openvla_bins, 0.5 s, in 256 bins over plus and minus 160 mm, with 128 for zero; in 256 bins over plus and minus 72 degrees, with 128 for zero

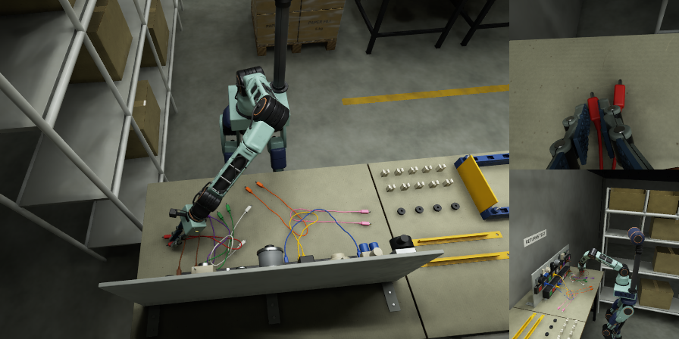R -311 277 1174, -57 62 54, -38 -78 50, 14. Base. Camera 1164, -3 -53 -85

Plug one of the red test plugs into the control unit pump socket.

127 127 129 128 128 128 0 128 128 128
